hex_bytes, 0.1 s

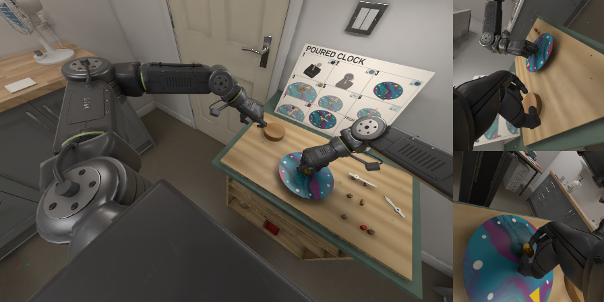R 271 459 249, -3 100 1, -99 -3 -12, 12, tips 15 22 91, 15 55 92, 5 38 53, -8 36 47, -18 35 43. L 96 385 400, 19 95 26, -89 6 45, 18, tips 14 -18 90, 14 -61 91, 5 -37 62, -8 -34 55, -18 -33 50. Base. Camera 506, 0 80 59, 100 0 0

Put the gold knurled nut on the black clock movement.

7FE80180681880881AFFF800800800800800800800800800800800800800800800800800800800800800C6E800800800800800800800800800800800800800800800800800800
